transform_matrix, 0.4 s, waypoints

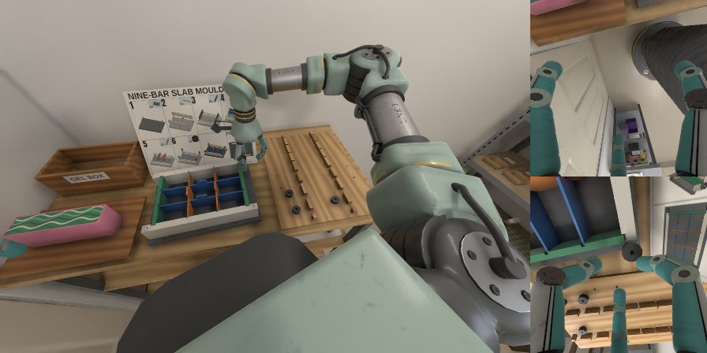R 509 -196 113, 0 0 -100, 54 -84 0, 50, tips 0 -32 147, 30 16 146, -27 17 147. L 315 303 299, 0 0 -100, 0 -100 0, 142, tips 0 82 147, 71 -41 147, -71 -41 147. Base. Head -28 50. Camera 94 -35 538, 56 -30 -77, -47 -88 0
right matrix: 0.839 0.544 -0.001 0.509 0.544 -0.839 0.001 -0.196 -0.001 -0.002 -1.000 0.113; gripper: 0.050; thumb: 0.000 -0.032 0.147; index: 0.030 0.016 0.146; middle: -0.027 0.017 0.147
left matrix: 1.000 0.000 -0.002 0.315 0.000 -1.000 -0.001 0.303 -0.002 0.001 -1.000 0.299; gripper: 0.142; thumb: 0.000 0.082 0.147; index: 0.071 -0.041 0.147; middle: -0.071 -0.041 0.147
base: 0.000 0.000 0.000
head: -0.493 0.876

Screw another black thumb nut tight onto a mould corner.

right matrix: 0.447 0.895 0.001 0.414 0.895 -0.447 0.001 -0.247 0.001 0.000 -1.000 0.116; gripper: 0.052; thumb: 0.000 -0.034 0.147; index: 0.029 0.017 0.147; middle: -0.030 0.017 0.147
left matrix: 1.000 0.000 -0.002 0.314 0.000 -1.000 -0.001 0.302 -0.002 0.001 -1.000 0.299
